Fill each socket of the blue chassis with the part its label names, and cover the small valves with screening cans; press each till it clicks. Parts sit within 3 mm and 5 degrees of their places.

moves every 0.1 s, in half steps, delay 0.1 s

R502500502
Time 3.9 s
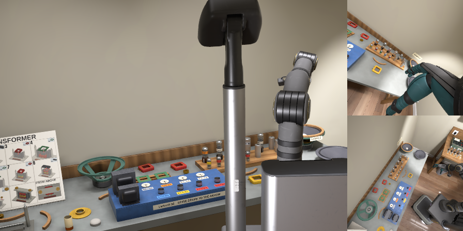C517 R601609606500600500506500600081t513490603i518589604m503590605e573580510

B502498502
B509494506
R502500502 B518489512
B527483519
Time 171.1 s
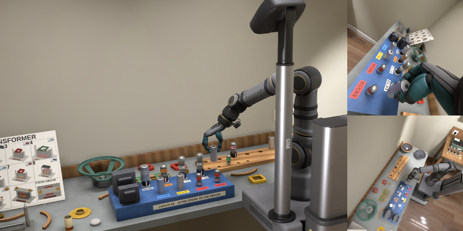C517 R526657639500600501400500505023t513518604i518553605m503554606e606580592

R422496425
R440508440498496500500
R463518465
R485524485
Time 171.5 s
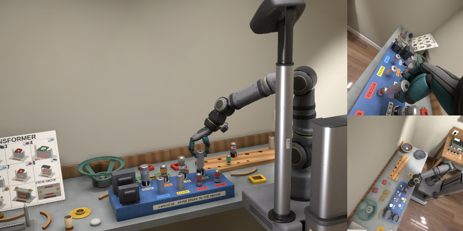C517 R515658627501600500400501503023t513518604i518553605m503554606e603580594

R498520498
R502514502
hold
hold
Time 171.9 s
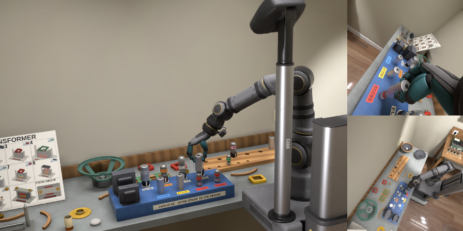C517 R514661626501600500400501502023t513518604i518553605m503554606e602580595

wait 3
R502498504
R502498506
hold
hold
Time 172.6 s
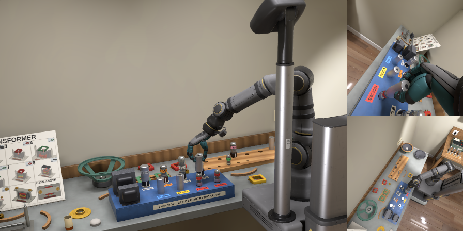C517 R514661627500600500400500502023t513518604i518553605m503554606e602580595

hold
R500506500
R500516498502500500500
R500534498
R500548500
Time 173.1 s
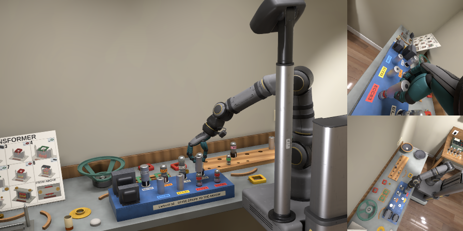C517 R514662627501600500400501503023t513518604i518553605m503554606e601580596

R500552502
R502548502
R502536502
R502526502
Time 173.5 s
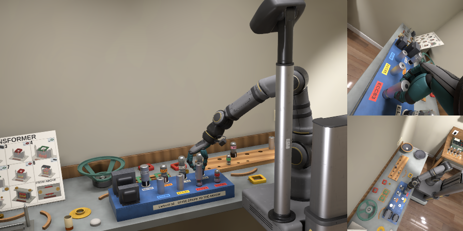C517 R514671627501600501400501503023t513518604i518553605m503554606e598581600

R500522502
R502522502
R502516502
R502508502
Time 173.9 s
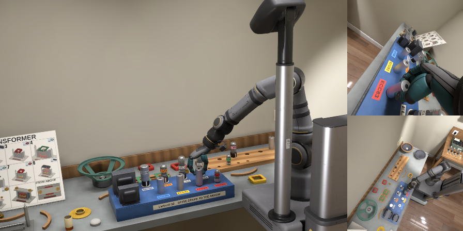C517 R514676627501600501400501503023t513518604i518553605m503554606e596581602

hold
hold
hold
R502502500t501504499i500497499m500498499
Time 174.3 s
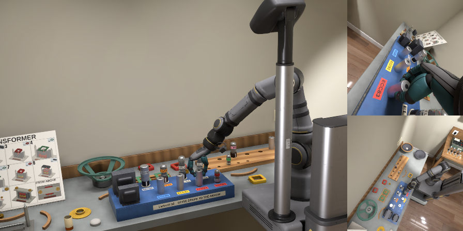C517 R514676627501600501400501503023t513518604i518553605m503554606e596581602

R500504500t500499500i500499500m500499500
Ri500501500m500501500
Rt500499500i500502500m500502500
R502500502t500499500i500503500m500503500
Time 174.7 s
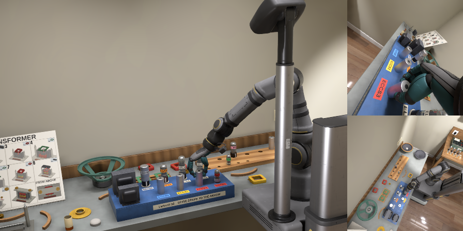C517 R514677626501600501400501503026t513516605i518555606m503555606e596581602

R502496502t500497500i500503500m500503500
R502480502t500494500i500509500m500510500
R500460502500500502500t500497500m500508500
R494452502t500499500m500506499
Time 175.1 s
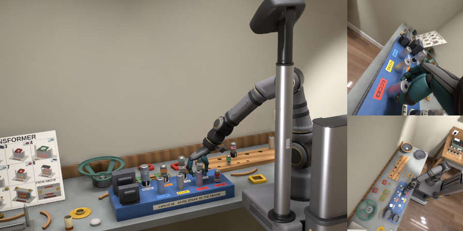C517 R514674626500600501400500502038t513512605i518562606m503563606e597581601

R484458503t500502500
R474476504
R468492504
R476508504
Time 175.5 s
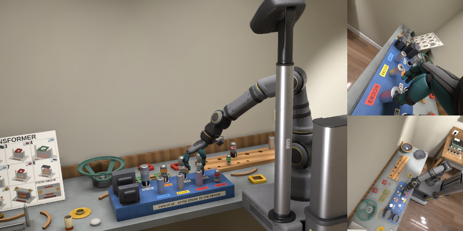C517 R511669627500600501400500502038t513514605i518564606m503565605e598581600

R488518503
R498524502
R502526502
R502532502
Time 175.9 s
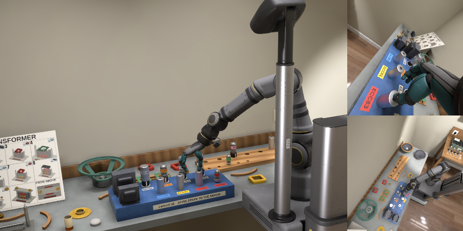C517 R509671627500600501400500503039t514513604i518564606m503565605e595581603

R500538500
R500538500t499500501
Rt498499501
Rt497497502
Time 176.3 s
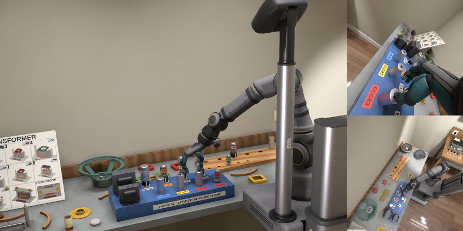C517 R510671628502600501400502503035t515517603i518564606m503565605e594581603

R494536496
Rt496495503
R492532497t495490503i499504500m500503500
R492512497t494484503i499507500m500507500
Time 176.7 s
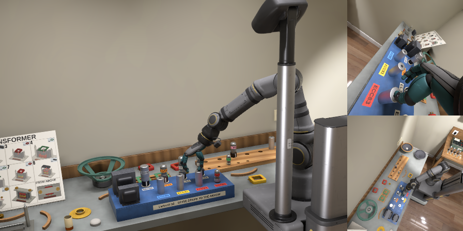C517 R510671628502600502400502503035t515518603i518565606m503566605e594581603

R496492498t494482502
R516478505498500506500t494481501i500504500
R545468517500504506500t495482499
R579470534500510504500t500498499
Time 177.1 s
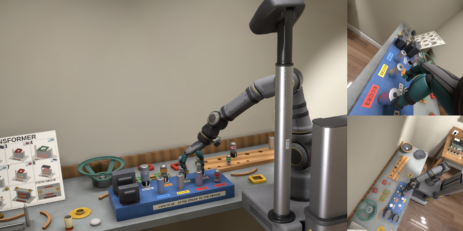C517 R510670628501600500400501503057t510502605i517571606m503572605e596581602

R604486547500514502500t503506499
R620498555500518500500t503508500
R624502557500520500500
R623504561500520500500t501502500
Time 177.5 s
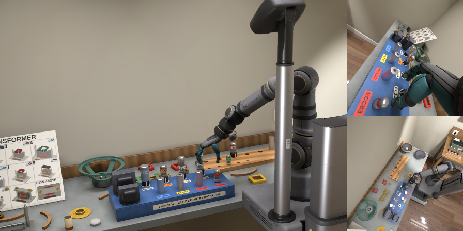C517 R531667637500600501401499514053t512506605i518572606m503572605e607580591

R619504568500522500500
R614504576500522500500
R610504584500524498500
R603506593500524498500
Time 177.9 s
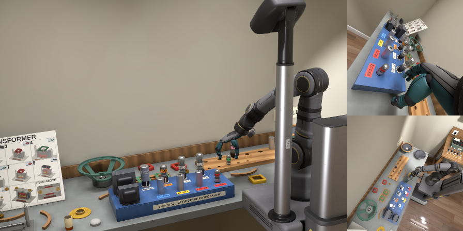C517 R551667650499600501404498527052t512507605i518572606m503572605e610580587

R597506599500524498500
R588506608500524498500
R582504612500526498500
R576504615500526498500
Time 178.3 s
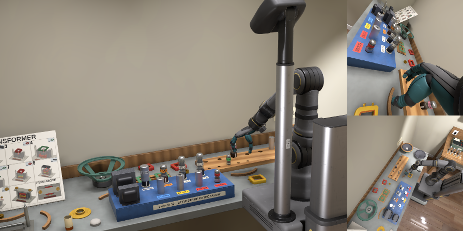C517 R567668668499600500409499541052t512507605i518572606m503572605e608580596

R574504615500526500500
R575504617500526500500
R575504617502526500500
R575506617502524498500
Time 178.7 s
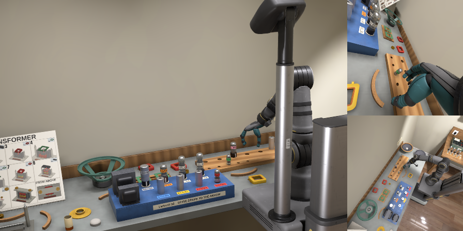C517 R580669689499600500416499555052t512507605i518572606m503572605e605582610

R573506615502524500500
R573504615500524500500
R573504615500524500500
R573504615502522500500
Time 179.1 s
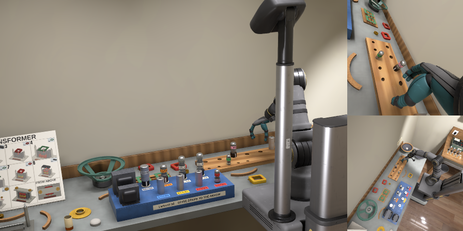C517 R593670709499600500425500566052t512507605i518572606m503572605e604588625

R573504615502522500500
R573504615502520500500
R570508613502518500500
R561516600502516500500
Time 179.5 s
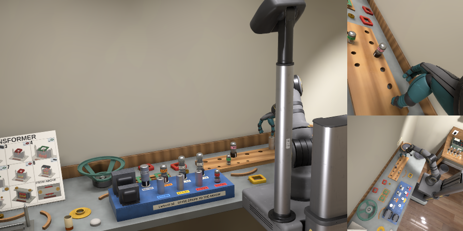C517 R606671729500600500434500575052t512507605i518572606m503572605e607599640

R548526579502512500500
R528530548
R512528521
R502520506
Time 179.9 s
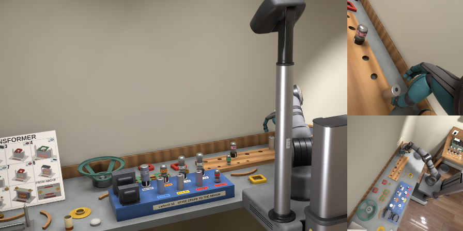C517 R613676740500600500438500578052t512507605i518572606m503572605e610609648

R498512500
R500506500
R500502500
hold
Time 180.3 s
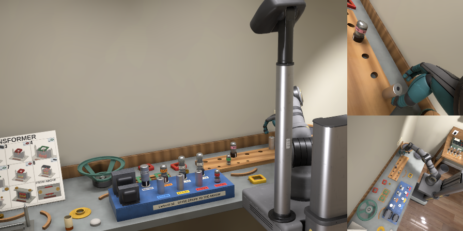C517 R613677740500600501438499578052t512507605i518572606m503572605e610609649

hold
hold
hold
R500500498
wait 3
R498518500498500500500t500502500i500498500m500497500e492510507
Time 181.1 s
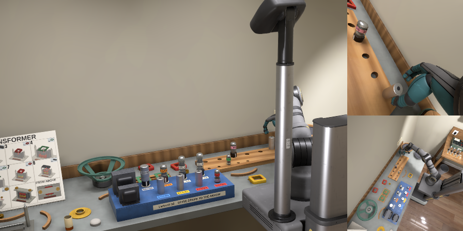C517 R613677740500600501438499578052t512507605i518572606m503572605e610609649

R498536500t500504500i500496500m500495500
R498546502t500504500
R500540502t500504500i500496500m500495500
R500526500t500504500i500495500m500495500
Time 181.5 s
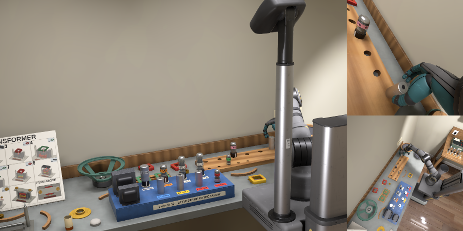C517 R613684740500600500438500578044t513511605i518568606m503567605e610612650

Rt500504500i500495500m500495500
Rt500504500i500494500m500495500
Rt500504500i500494500m500495500
Rt500504500i500494500m500495500
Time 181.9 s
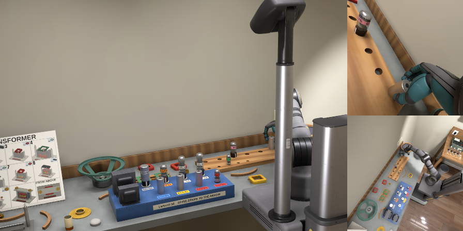C517 R612686740500600500438500578033t513515605i517561606m503560605e610613651

Rt500505500i500494500m500495500
Rt500505500i500494500m500495500
R500496500t500505500i500494500m500495500
R498478496t500502500i500498500m500499500
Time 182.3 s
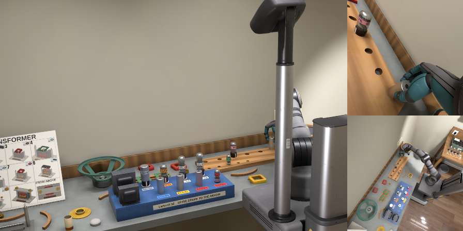C517 R612686740500600500438500578025t513518605i518555606m503556605e610613651

R491456491t500506498i500496498m500499499
R470440468500504500500t501511498i500495498m500498499
R448438444500506500500t501510498
R428448421500508500500i500494499m500497499
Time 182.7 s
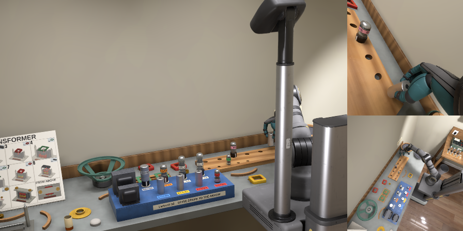C517 R608677735500600500439500580023t513520605i518554605m503556605e607604645

R417462410500508500500
R413472404498508500500
R411478402498508500500
R411478402498510500500
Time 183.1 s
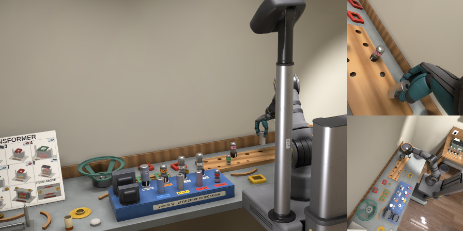C517 R593671719500600500444500583023t513520605i518554606m503556605e601590629

R411480404498510500500
R411478404498510500500
R411478404498510500500
R411478404500510500500
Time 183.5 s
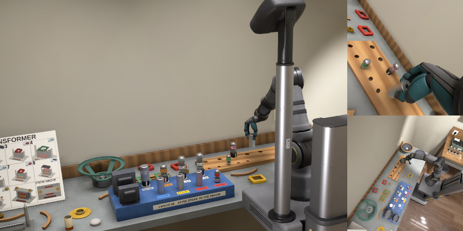C517 R577667701500600500449500586023t513520605i518554606m503556605e600583612

R413478404500512500500
R413480404498512500500
R413478402498512500500
R417478400498512500500
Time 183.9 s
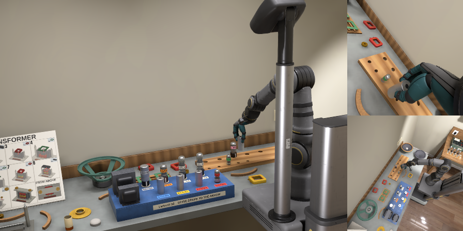C517 R561664684500600500455500589023t513520605i518554606m503556605e606580599

R422476397500512500500
R430478395500512500500
R434478392500512500500
R438478388498510500500
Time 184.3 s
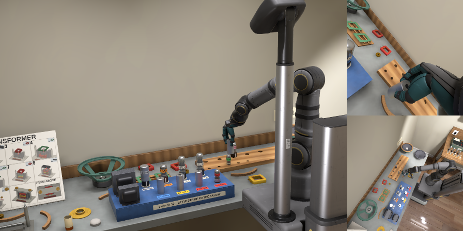C517 R549660667500600500460500592023t513520605i518554606m503556605e609580593

R442480386498510502500
R445482382498510502500
R449486383498508500500
R457496401498506500500
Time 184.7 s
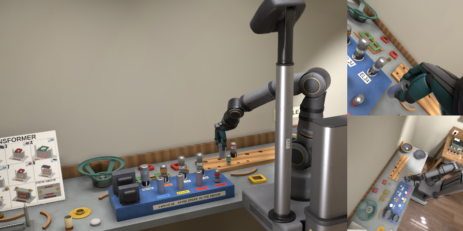C517 R538656643500600500467500594023t513520605i518554606m503556605e613580585

R466508422498504500500
R481520455
R492524478
R500520496t500506499i499495498m501497499
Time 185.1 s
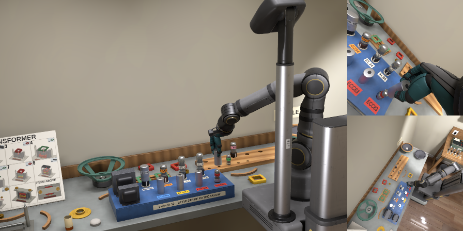C517 R533659633500600500468500595023t513520605i518554606m503556605e612580585

R500514502
hold
hold
hold
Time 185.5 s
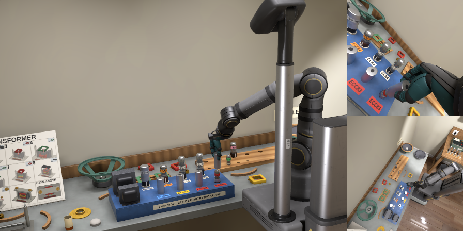C517 R533661633500600499468501595023t513519605i518554605m504556605e611580585

hold
hold
R502500504
hold
hold
R502498504
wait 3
R496506502500500498500
R494514502500500494500
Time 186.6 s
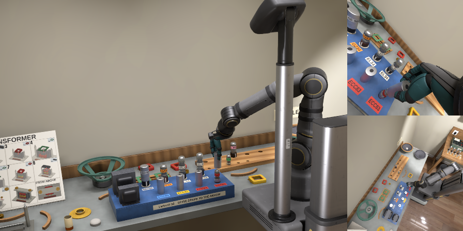C517 R533661633500600499468501595023t513519605i518554605m504556605e611580586

R494530502t501507498i500496499
R496544502
R500552502
R502550502
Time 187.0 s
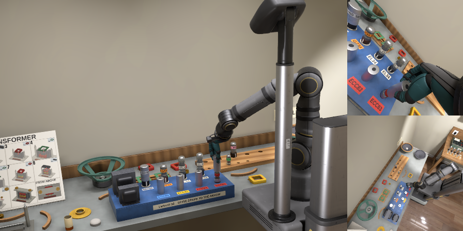C517 R532666633503600499468501595023t513519604i518554605m504556605e606580589

R502538502
R502526502
R500522502
R500522502
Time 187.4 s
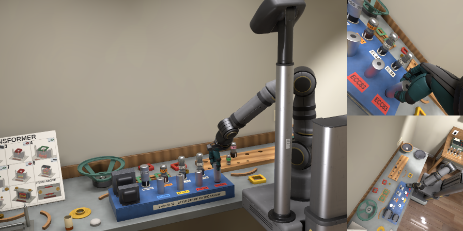C517 R532673633503600499468502595023t513519604i518554605m504556605e603580592

R502518502
hold
R502502500
hold
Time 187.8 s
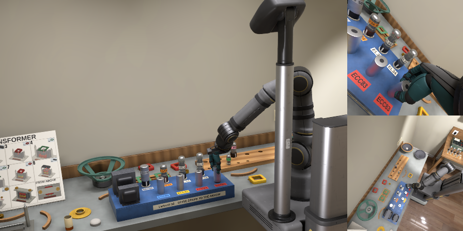C517 R533676633503600499468501595023t513519604i518554605m504556605e602580593

hold
R500502502t501505499i500497499m500498499
Rt500502500i500499500m500499500
R502504502t500499500i500501500m500501500
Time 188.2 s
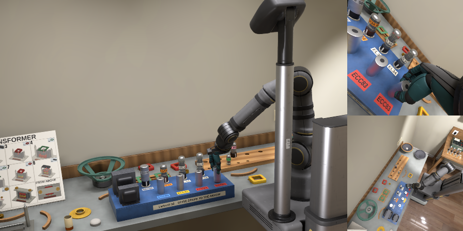C517 R532676633503600499468501595024t513519604i518554605m504556605e601580593

R502502502t500499500i500501500m500502500
Rt500498500i500502500m500502500
R500496502t500498500i500503500m500503500
R500480502500500502500t500495500i500507500m500507500
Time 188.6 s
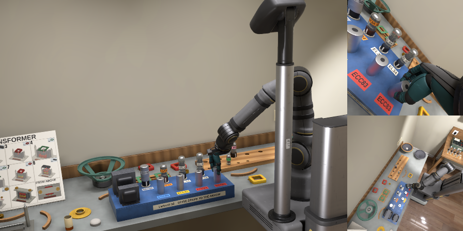C517 R533677633503600499468501595028t513517604i518556605m504558605e601580594

R500462504502500504500t500497500i500508500
R501454510
R499460520500500504500
R496476530
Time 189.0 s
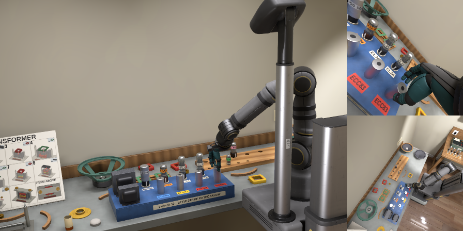C517 R532671634501600500468500595038t513514604i518564605m504564605e605580590

R494492534
R496508526
R499518514
R500524506
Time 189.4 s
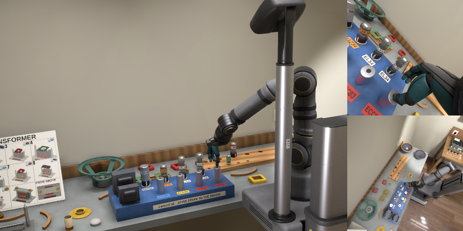C517 R531670639500600500468500595038t513513604i518565605m504564605e604580592

R502526502
R502530502
R504534502t499502500
R504534502t500502501
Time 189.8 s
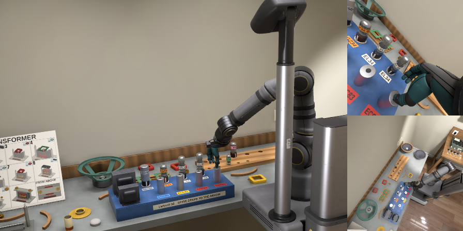C517 R531671639500600499468500595039t512513604i518565605m504564605e602580593

R504534502
Rt502502502
hold
hold
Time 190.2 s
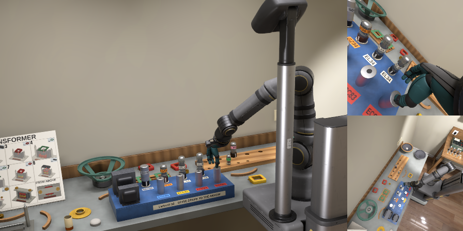C517 R530671639499600497468503595039t510513603i518565605m504564605e602580594

R496502502500500500500t504502503i500501500m500501500
Rt505502503
Rt505501502m500501500
Rt507502501
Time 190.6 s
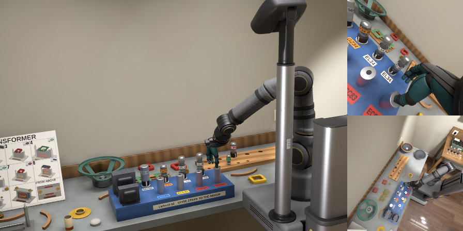C517 R530671639499600494468505595040t509512605i518565605m503565605e602580594

Rt508503500
R500504500t508502500
R500502500t509502500
R502500502
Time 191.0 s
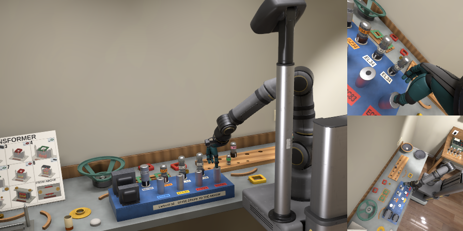C517 R530671639499600496468504595040t511513605i518565605m503566605e602580593

R502498502
R502488502t504498499i500504500m500504500
R502466502t502491499i500509500m500509500
R502434500t497485499i500514500m500514500
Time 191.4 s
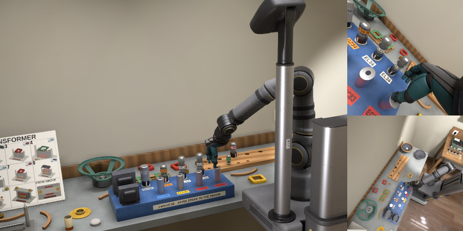C517 R530670639499600496469503595042t518513605i518568606m503568605e604580592

R502402500t495487500
R504382498
R510372495t497497500
R517382491
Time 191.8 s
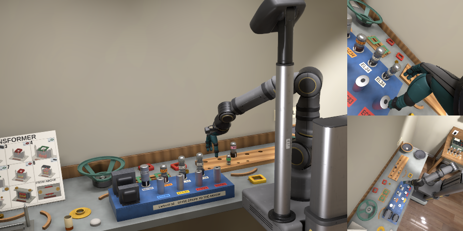C517 R531653639498600497469503595069t514498605i518580606m503580605e611580585

R523406488
R521438490
R514468495
hold
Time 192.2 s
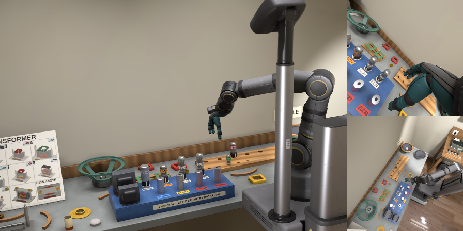C517 R534637637498600497468503595069t513498605i518580606m503580605e617582581

R500498502
R500500502
hold
hold
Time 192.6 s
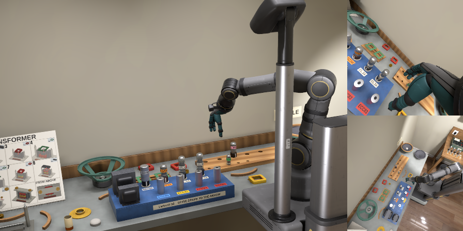C517 R534636637498600497469503595069t513498605i518580606m503580605e617582581

hold
hold
hold
hold
